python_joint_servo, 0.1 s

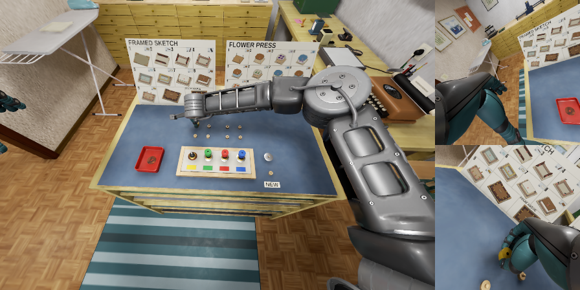R joints 106 21 -124 80 -109 56 -95, 682 -121 901, 0 0 -100, 97 -26 0, 18, tips 15 30 124, 24 62 125, 6 64 125, -10 43 56. L joints 99 53 -61 98 75 -98 40, 560 272 1213, 0 0 -100, -100 0 0, 96, tips 15 12 123, 21 -106 124, 4 -106 125, -13 -107 122. Torso joints 521. Base. Head -24 58. Camera 223 -28 1431, 49 -22 -85, -41 -91 0
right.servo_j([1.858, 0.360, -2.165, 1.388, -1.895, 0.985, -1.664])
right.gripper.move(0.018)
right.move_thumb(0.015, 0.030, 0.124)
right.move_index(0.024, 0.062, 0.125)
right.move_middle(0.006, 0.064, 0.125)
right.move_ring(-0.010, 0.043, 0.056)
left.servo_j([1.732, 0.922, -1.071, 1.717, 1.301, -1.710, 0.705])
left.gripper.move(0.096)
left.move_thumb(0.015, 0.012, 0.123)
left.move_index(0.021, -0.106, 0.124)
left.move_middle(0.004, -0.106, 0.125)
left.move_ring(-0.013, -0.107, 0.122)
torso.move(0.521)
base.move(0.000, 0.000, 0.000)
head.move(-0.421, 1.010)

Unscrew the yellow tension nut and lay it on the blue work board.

right.servo_j([1.849, 0.357, -2.169, 1.385, -1.903, 0.979, -1.657])
right.gripper.move(0.004)
right.move_thumb(0.017, 0.050, 0.118)
right.move_index(0.022, 0.051, 0.121)
right.move_middle(0.006, 0.054, 0.121)
right.move_ring(-0.010, 0.042, 0.056)
